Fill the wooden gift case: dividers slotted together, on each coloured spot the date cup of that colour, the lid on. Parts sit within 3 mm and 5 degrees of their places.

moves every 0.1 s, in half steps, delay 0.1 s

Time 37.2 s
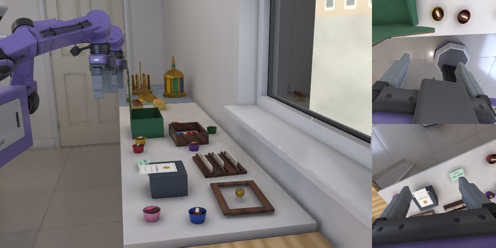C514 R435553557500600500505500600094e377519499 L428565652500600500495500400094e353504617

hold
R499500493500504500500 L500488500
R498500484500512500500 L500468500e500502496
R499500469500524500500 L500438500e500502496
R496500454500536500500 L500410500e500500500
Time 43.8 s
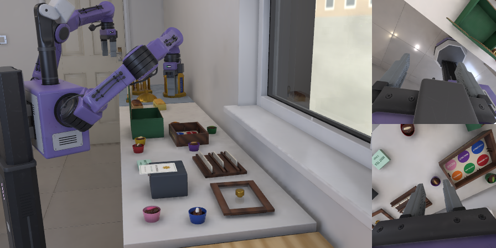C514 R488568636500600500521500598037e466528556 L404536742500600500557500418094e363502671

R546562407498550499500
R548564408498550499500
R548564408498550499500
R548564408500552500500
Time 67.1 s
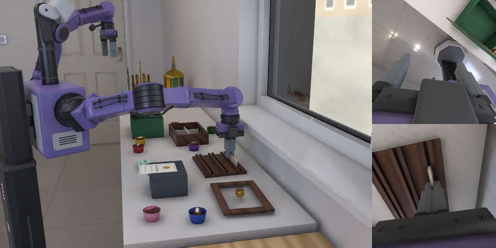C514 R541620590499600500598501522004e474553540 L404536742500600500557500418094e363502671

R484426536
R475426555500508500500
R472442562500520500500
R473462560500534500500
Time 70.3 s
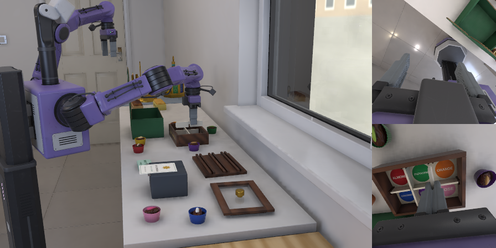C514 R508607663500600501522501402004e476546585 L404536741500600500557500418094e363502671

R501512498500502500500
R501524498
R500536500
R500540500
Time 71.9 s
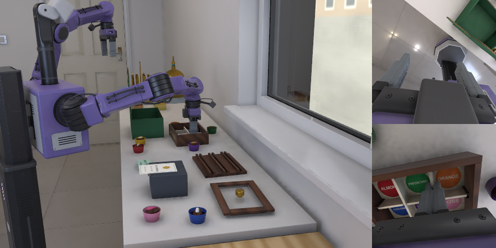C514 R508620663500600501521501402004e479553585 L403536741500600500557500418094e363502671

R500502500
hold
hold
hold
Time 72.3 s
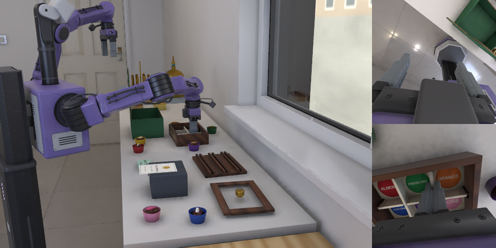C514 R508620663500600500521500402004e479552585 L404536742500600500557500418094e363503671

R500502500500500500532
hold
hold
hold
R501488498
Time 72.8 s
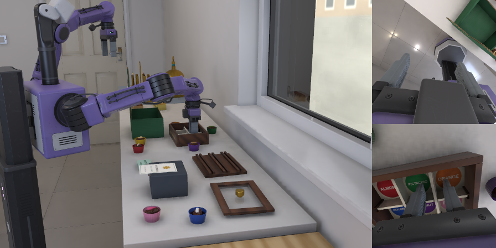C514 R508621663500600500521500402036e479552585 L404536742500600500557500418094e363503671

R501468498
R500438496
R498408490
R493398466500498500500
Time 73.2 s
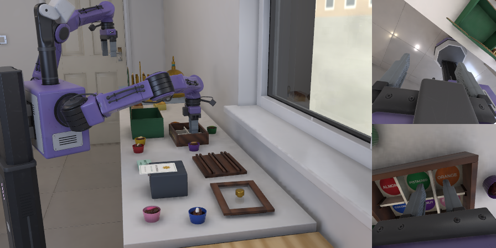C514 R508617663500600500521500402036e478551585 L404536742500600500557500418094e363502671

R487408431500496500500
R481434395499492502519
R479464367499492502500
R476484353499490502500
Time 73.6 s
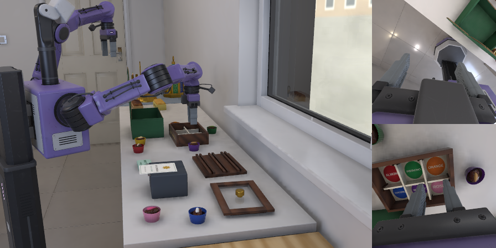C514 R507604657501600501522500402036e477543576 L404536742500600500557500418094e363502671

R474496348499490502500
R472500347497490501500
R472502347497490501500
R472502347497490501500
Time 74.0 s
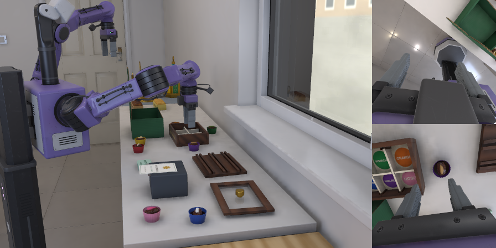C514 R504600632500600501527501404055e475543552 L404536742500600500557500418094e363502671

R472502347499490502500
R472502347499490502500
R472502347497490501500
R472502347497490501500
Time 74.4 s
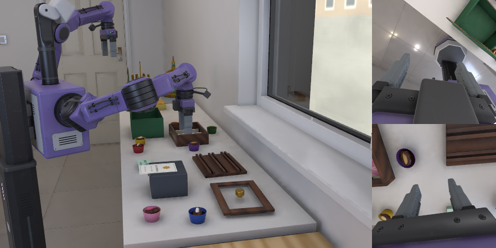C514 R500600608501600501532501405055e467550530 L404536742500600500557500418094e363502671

R471504351497490501500
R470504353499490502500e426650425
R470504353499490502500e419634442
R472504349499490502500e403596443
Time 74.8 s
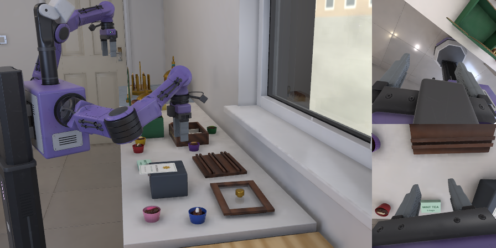C514 R496600587501600501537500407055e456571514 L404536742500600500557500418094e363502671

R473502345497492501500e393554445
R472502343497492501500e380518444
R472500343496492500500e376492449
R473498341496492500500e370472452
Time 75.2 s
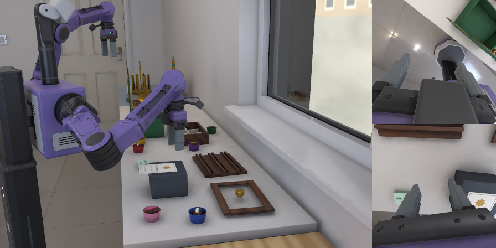C514 R492601561500600502543502410055e441584505 L404536742500600500557500418094e363502671

R474498344496490500500e374460463
R474496344496490500500e384460474
R476496344496490500500e396466484
R474498344497490501500e407472491
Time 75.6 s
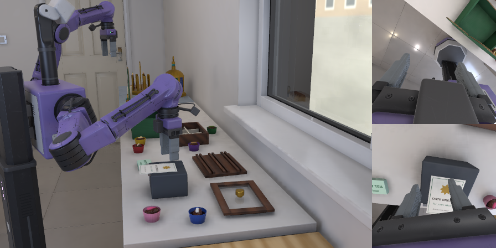C514 R488601537500600501547501412055e421580498 L404536741500600500557500418094e363503671

R473500345498490499500e416474497
R473500345498490499500e428476500
R473500345498490499500
R474512352497492501500
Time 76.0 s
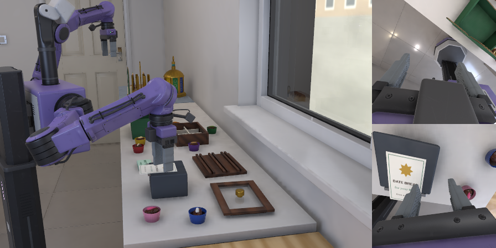C514 R484601516500600501551501414055e407576497 L404536742500600500557500418094e363502671

R477534362497492501500
R480556388498494499500
R487568426
R492562459498498499500
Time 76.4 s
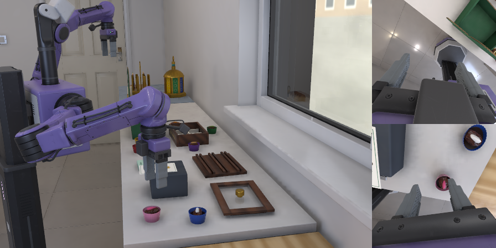C514 R481603494500600501555501417055e401575498 L404536742500600500557500418094e363502671

hold
hold
hold
R500502500
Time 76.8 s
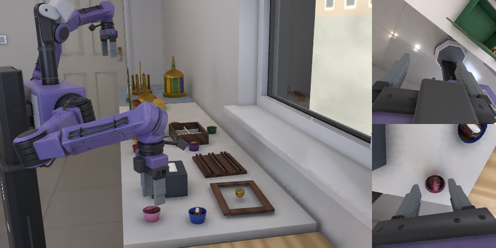C514 R479612486500600500557500418055e399578498 L404536741500600500557500418094e363502671

hold
hold
R500512500
R503524499
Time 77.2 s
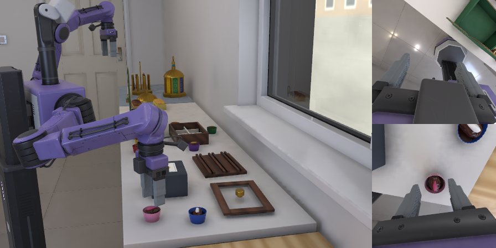C514 R479612486500600500557500418055e399578498 L404536741500600500557500418094e363502671

R501534498
R501538498
R500530500
R500522500
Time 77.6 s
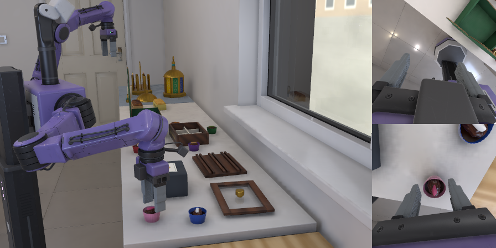C514 R480618486500600500557500418055e399581499 L404536741500600500557500418094e363502671

hold
hold
hold
hold
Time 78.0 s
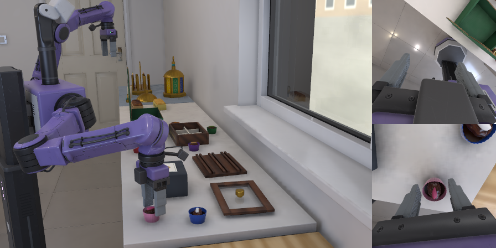C514 R480620486500600500557500418055e398582499 L404536742500600500557500418094e363502671

R500500500500500500497
hold
R500500500500500500497
hold
R500500500500500500497
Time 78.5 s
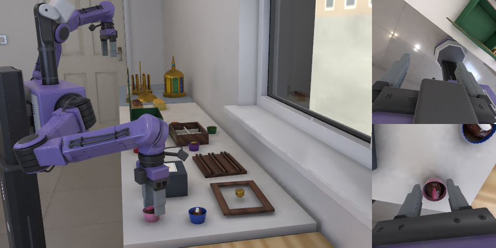C514 R480620486500600500556500417049e398582499 L404536742500600500557500418094e363502671

hold
R499500502500500500497
hold
R499488502
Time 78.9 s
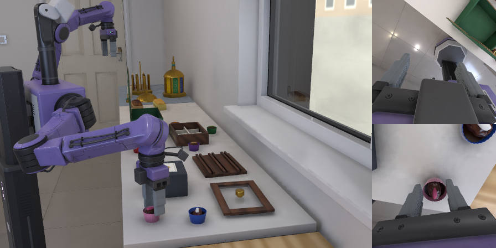C514 R480620486500600500556500417047e398582499 L404536742500600500557500418094e363502671

R500468500
R502436501
R500402504
R503388523500498500500
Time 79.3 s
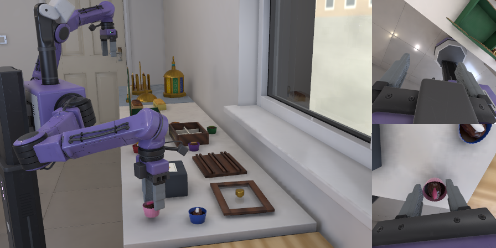C514 R480614486500600500557500418047e399580499 L404536741500600500557500418094e363502671

R505390557500496500500
R510416594500494500500
R514450625500492500500
R517476642502492501500
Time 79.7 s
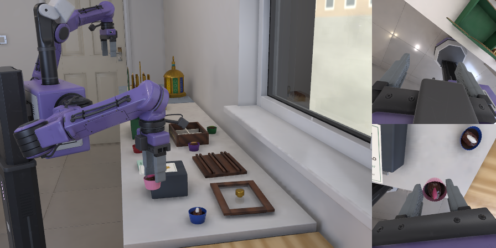C514 R481598495501600500558500419047e401571498 L404536741500600500557500418094e363502671

R518492651502490501500
R517498652502490501500
R516500654500490500500
R516502654500490500500
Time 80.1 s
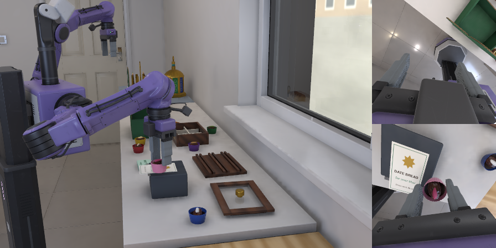C514 R483596515500600500562500421047e407572497 L404536741500600500557500418094e363502671

R516500654500490500500
R516500654502492501500
R518500655502492501500
R518500655502492501500
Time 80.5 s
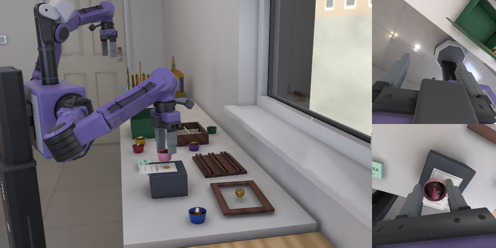C514 R486596542500600500566500425047e420574498 L404536742500600500557500418094e363502671

R518500655500490500500
R516500654500490500500
R516500654501490498500
R518500655501490498500
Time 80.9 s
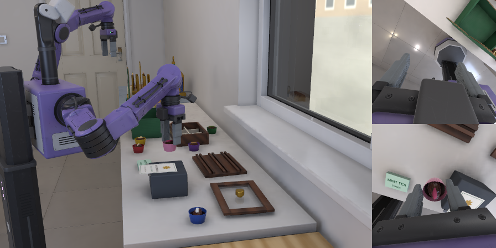C514 R489596566499600500570500428047e440574503 L404536741500600500557500418094e363502671

R518500655503490499500
R517500657503492499500
R517500657503492499500
R517500657501492498500
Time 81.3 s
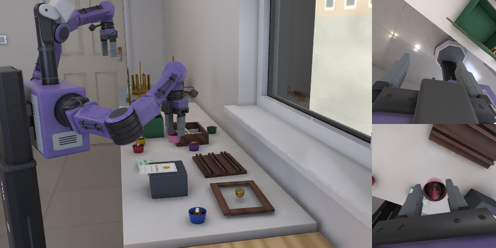C514 R491596590500600500573500432047e458568515 L404536742500600500557500418094e363502671

R518500655500490500500
R518500655500490500500
R518500655503490499500
R519500658503490499500
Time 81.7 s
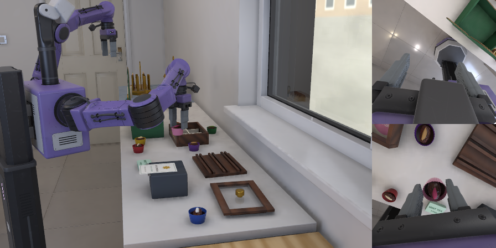C514 R494596614499600499577500436047e472562533 L404536742500600500557500418094e363502671

R517500657503490499500e546488641
R518504655503490499500
R519512653503490499500
R516526635503490499500
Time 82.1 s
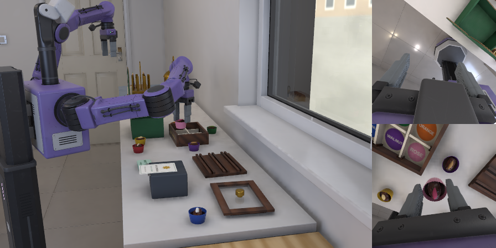C514 R497596638499600499580500440047e480559555 L404536742500600500557500418094e363502671

R512540600501488498500
R508542561501490498500
R505530528
hold
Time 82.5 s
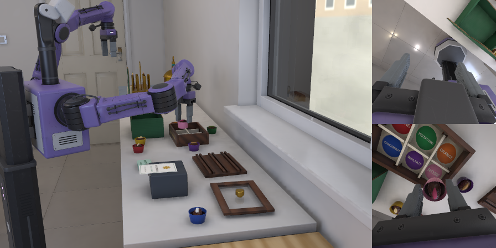C514 R498602653499600499584500445047e482560572 L404536742500600500557500418094e363502671

hold
hold
hold
R502516501
R502530501
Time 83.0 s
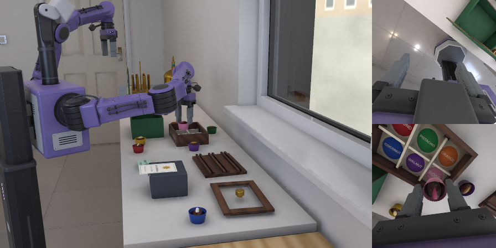C514 R498603654500600500584500446047e482561573 L404536742500600500557500418094e363502671

R502544501
R500550500
R500552500
R500552500
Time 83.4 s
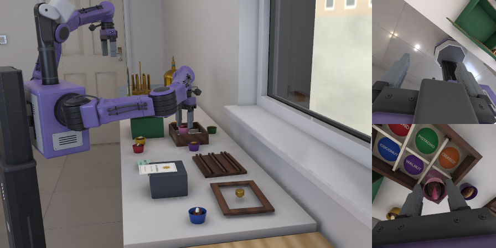C514 R499608654500600500584500446047e482563573 L404536742500600500557500418094e363502671

R500542500
R500530500
R500516500
R500508500500498500503
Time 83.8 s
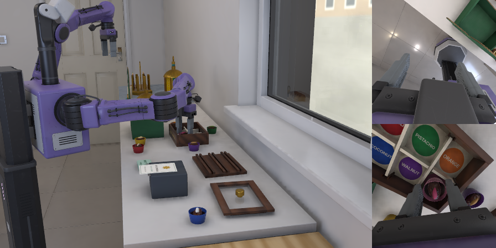C514 R499615654500600500584500446047e483567572 L404536742500600500557500418094e363502671

hold
R500496500
R500478500
R500458496
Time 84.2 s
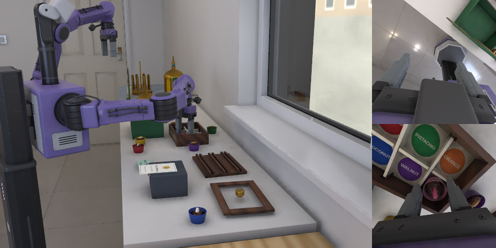C514 R499617654500600500584500446050e483567572 L404536742500600500557500418094e363502671

R501436474
R501424448
R505430410500494500500
R505446382500488500505e487486389
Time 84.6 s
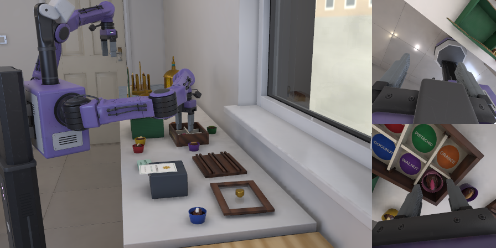C514 R499610653500600500584500446050e482563570 L404536742500600500557500418094e363502671

R508466361500484500500
R508480350500484500500
R507492348499484502500
R505496347499484502500
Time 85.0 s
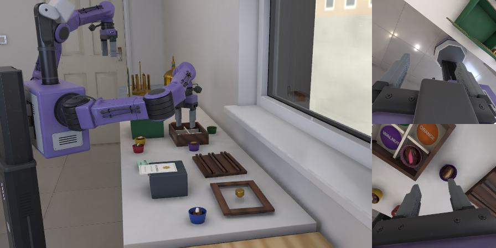C514 R500602635501600501587500451055e480561552 L404536742500600500557500418094e363502671

R505500347499484502500
R506500345499484502500
R508502346497484501500
R508500346497484501500
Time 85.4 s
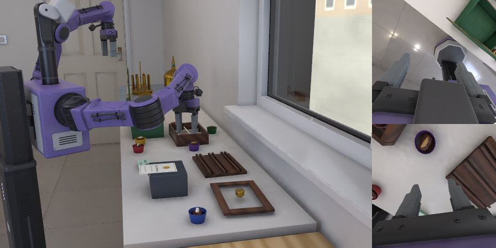C514 R501601608500600501592500460055e471563531 L404536742500600500557500418094e363502671

R508502346498486499500
R508502346499486502500
R506502345499486502500
R508500346499484502500
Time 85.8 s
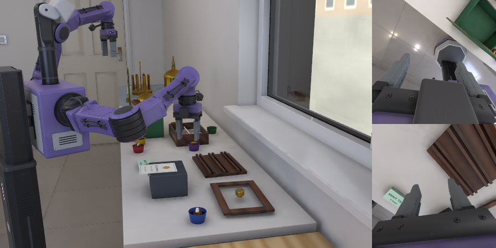C514 R503601587500600501594500466055e459568516 L404536742500600500557500418094e363502671

R508500346498484499500
R508500346498484499500
R506502345498486499500
R506500345497486501500e428506465
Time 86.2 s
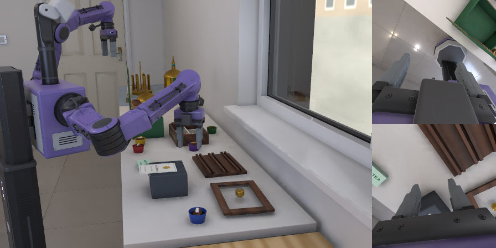C514 R504601561500600501597500475055e446574507 L404536742500600500557500418094e363502671

R509500344497486501500e433494470
R509500344497484501500e438492477
R509500344498484499500e447488481
R509500344498486499500
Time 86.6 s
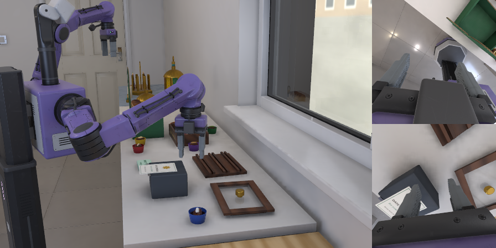C514 R506601537500600501599500483055e435575502 L404536741500600500557500418094e363503671

R507502343498486499500
R508502346498484499500
R508506346498484499500
R507512348498482499500
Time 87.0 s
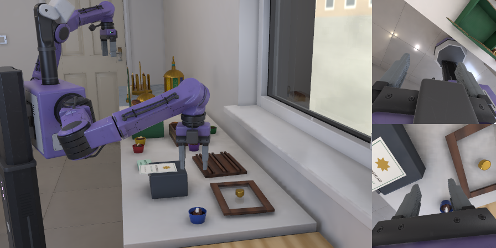C514 R507601513500600501600500491055e429573500 L404536741500600500557500418094e363502671

R508526350498480499500
R506542360498480499500
R505554391497480501500
R504558427497484501500
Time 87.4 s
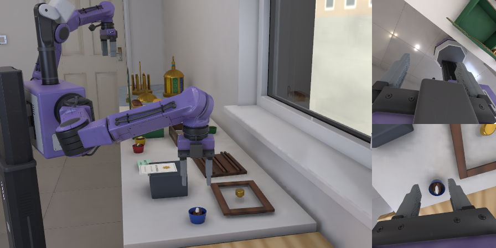C514 R508605490500600501600500501055e428571499 L404536742500600500557500418094e363502671

R502544461
R501526483498494499500
R501510494
hold
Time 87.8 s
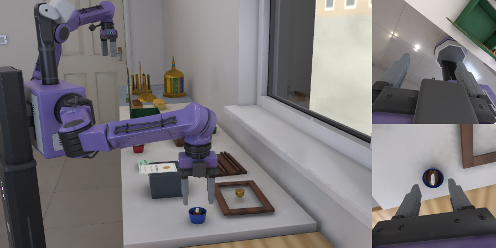C514 R509612480499600501600501508055e429572500 L404536741500600500557500418094e363502671

hold
hold
R499512502
R499524502
R498534504
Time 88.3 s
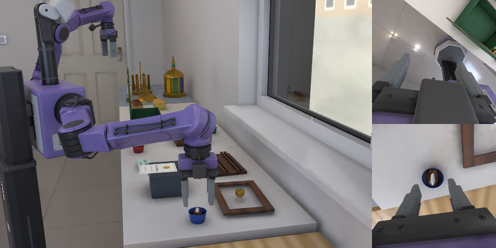C514 R509613480500600500600500509055e429573500 L404536742500600500557500418094e363502671

R499536502
R500530500
R500522500
hold
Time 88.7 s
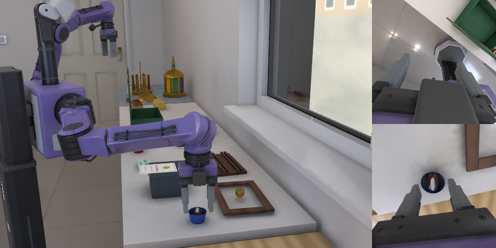C514 R509618480500600500600500509055e428575499 L404536741500600500557500418094e363502671

hold
hold
hold
R498500499500500500497
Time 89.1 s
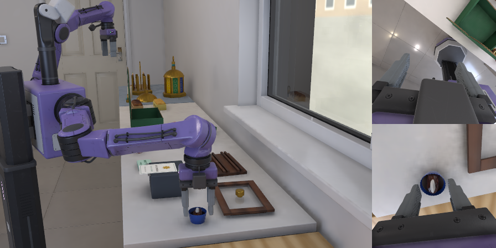C514 R509620480500600500600500509055e428575499 L404536742500600500557500418094e363502671

hold
R500500500500500500497
hold
R500500500500500500497
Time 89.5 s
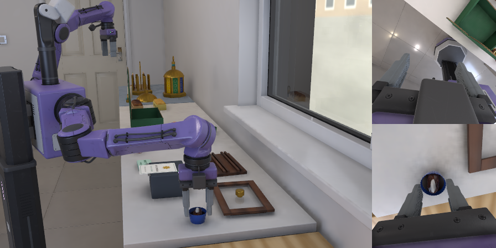C514 R509620480500600500600500509049e428575499 L404536741500600500557500418094e363502671

hold
R500500500500500500497
hold
R499488502
R499468502
R500436511
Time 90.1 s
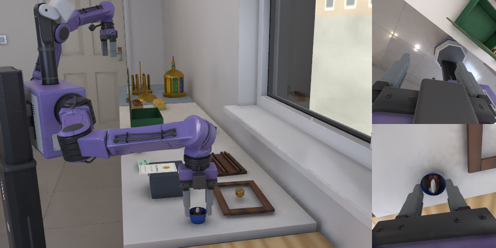C514 R509619480500600500600500509046e428575499 L404536741500600500557500418094e363502671

R497406525
R495396555500498500500
R493402589500492500500
R490422619500486500500
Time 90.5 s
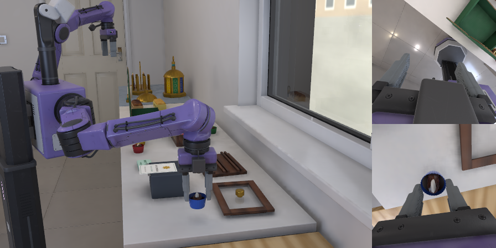C514 R509610482500600500600500509046e428571499 L404536741500600500557500418094e363502671

R489446637500482500500
R488468648500480500500
R487484654500480500500
R487492656502480501500
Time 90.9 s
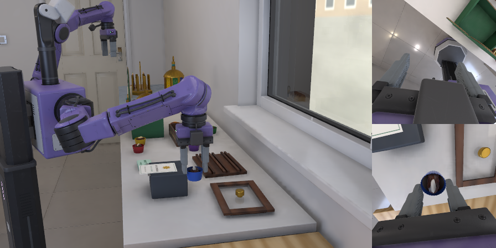C514 R507597503500600500599500517046e427569499 L404536742500600500557500418094e363502671

R486498658502482501500
R486500658502482501500
R486500658502482501500
R486500658502480501500
